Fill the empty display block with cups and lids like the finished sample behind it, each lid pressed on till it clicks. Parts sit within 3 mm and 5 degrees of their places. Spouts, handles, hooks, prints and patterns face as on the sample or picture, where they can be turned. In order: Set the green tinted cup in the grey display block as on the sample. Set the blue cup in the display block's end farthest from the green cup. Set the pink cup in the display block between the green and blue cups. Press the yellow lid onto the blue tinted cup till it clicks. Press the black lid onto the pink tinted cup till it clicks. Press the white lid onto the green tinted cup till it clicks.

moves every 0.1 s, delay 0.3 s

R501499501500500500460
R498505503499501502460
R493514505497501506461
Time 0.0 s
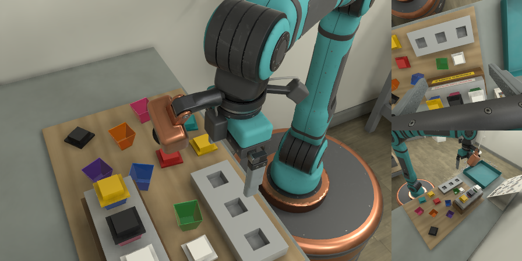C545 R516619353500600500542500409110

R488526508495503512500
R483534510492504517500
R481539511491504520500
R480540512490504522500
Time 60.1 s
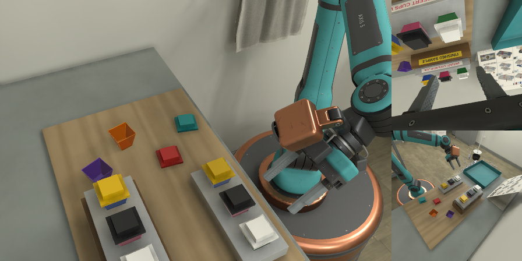C545 R538641355429561466544501410068

done
